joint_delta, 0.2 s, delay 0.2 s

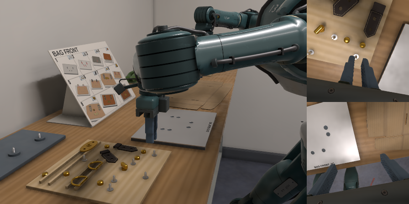R joints 92 70 -84 131 -84 95 -119, 334 -261 170, 0 1 -100, 0 -100 -1, 92. L joints 82 42 -94 112 81 -84 71, 406 147 62, 0 1 -100, 0 -100 -1, 16. Torso joints 367. Base. Camera 186 831 371, 29 -92 -28, -95 -30 -1

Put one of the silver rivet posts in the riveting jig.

R494519499503494498483500 B500500500
